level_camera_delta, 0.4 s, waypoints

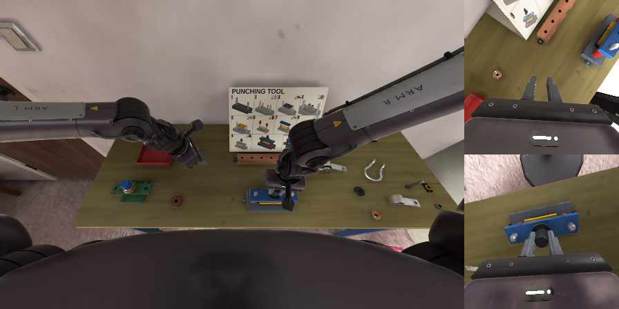R 155 532 187, 0 100 0, -99 0 12, 25. L -110 499 303, 37 90 21, 49 0 -87, 22. Base. Head 0 57. Camera 652, 0 84 54, 100 0 0

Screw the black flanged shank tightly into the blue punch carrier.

R501501501500596500475 L501500500 B500500500 E501499
